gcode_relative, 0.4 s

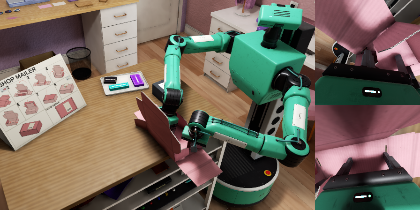R 690 84 876, 18 2 -98, 12 -99 0, 96. L 616 238 893, -12 -18 -98, 67 -74 6, 0. Base. Camera 1169 931 1864, -35 -68 -64, -90 44 3

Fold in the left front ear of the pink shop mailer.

T1 G91 G1 X0.0 Y0.0 Z0.0 A0.0 B0.0 C0.0 S96.5
T2 G91 G1 X-13.0 Y-41.5 Z-8.0
